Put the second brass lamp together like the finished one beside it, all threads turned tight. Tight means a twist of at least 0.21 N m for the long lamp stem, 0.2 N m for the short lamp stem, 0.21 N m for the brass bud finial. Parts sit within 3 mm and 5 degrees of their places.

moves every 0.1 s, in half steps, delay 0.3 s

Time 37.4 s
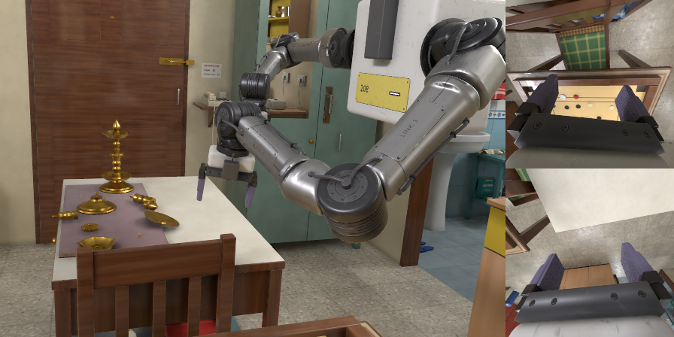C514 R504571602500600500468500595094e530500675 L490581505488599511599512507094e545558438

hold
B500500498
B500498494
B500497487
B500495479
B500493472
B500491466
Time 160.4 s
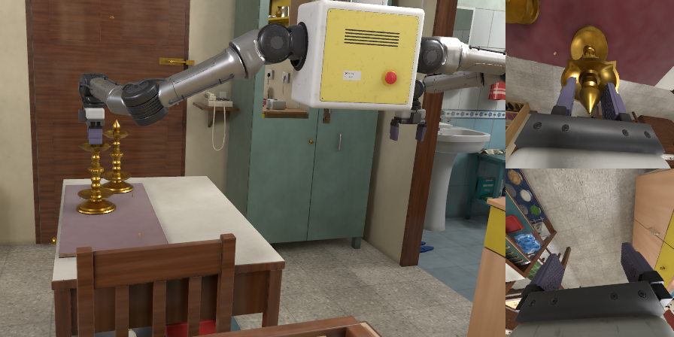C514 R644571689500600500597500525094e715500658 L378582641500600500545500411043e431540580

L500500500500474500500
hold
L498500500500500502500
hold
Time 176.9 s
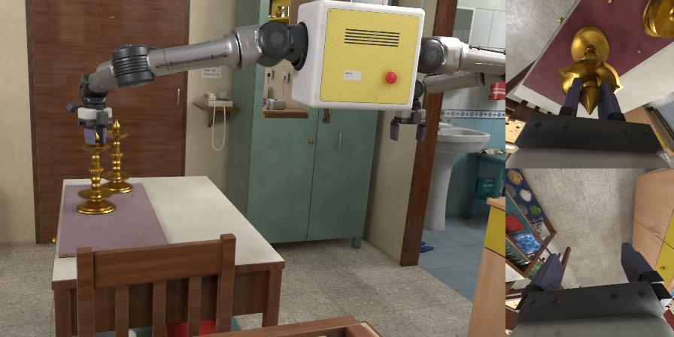C514 R644571689500600500597500525094e715500658 L378582641500600500558500581033e423516577

hold
hold
L500500500500454500500
L500502500500406500500
L500502500500382500500
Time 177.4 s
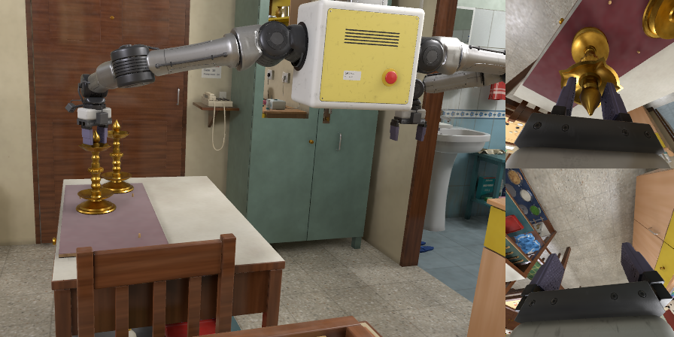C514 R644571689500600500597500525094e715500658 L378582642500600500558500582043e423517577

L500500500500382500500
L500498500500382500500
L500500500500382500500
L500502500500382500500e504510498
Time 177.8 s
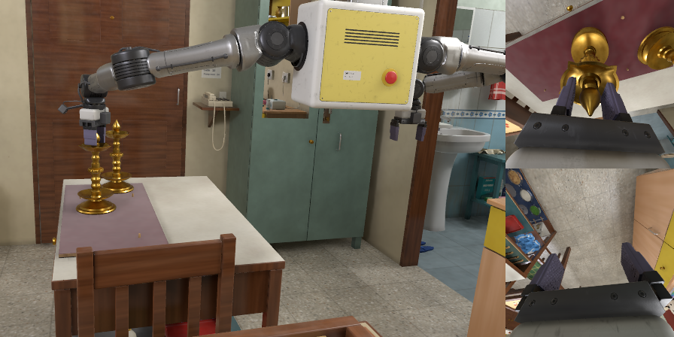C514 R644571689500600500597500525094e715500657 L378582642500600500510500600043e424519577

L500500500500380500500
L500498500500380500500
L500500500500382500500
L502502500500382500500
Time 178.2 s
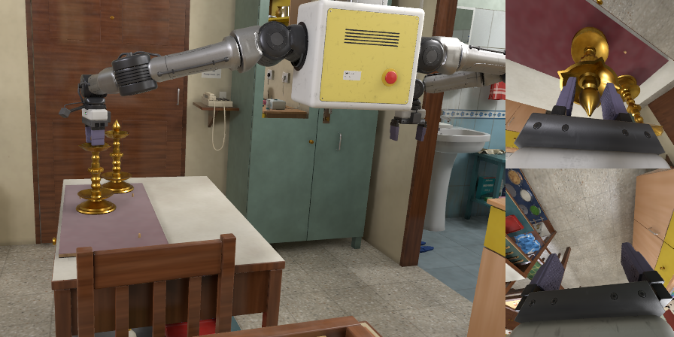C514 R644571689500600500597500525094e715500658 L378582642500600500433500574043e425522576

L500500500500382500500
L500500500500382500500
L500500500500380500500
L500500500500380500500
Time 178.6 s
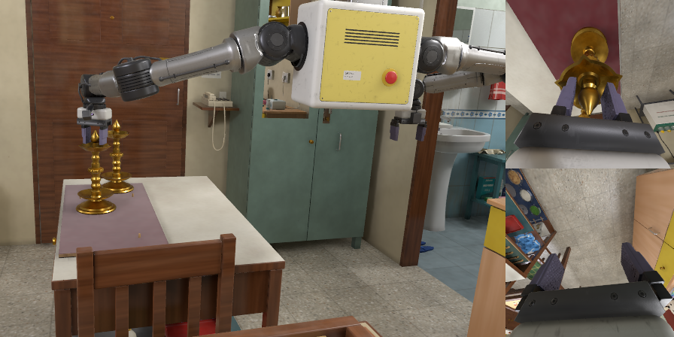C514 R644571689500600500597500525094e715500657 L378582642500600500400500500043e426525576

L500500500500382498500
L500500500500382498500
L500500500500380500500
L500502500500380500500e510524506
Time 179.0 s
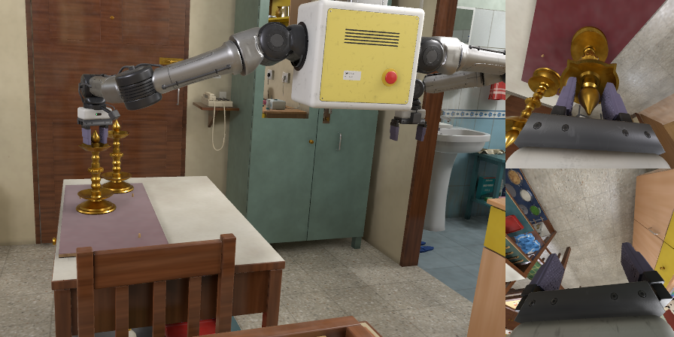C514 R644571689500600500597500525094e715500658 L378582642500600500433500426043e428530577

L500502500500382500500
L500500500500382500500
L500500500500386500500
L500500500500404500500
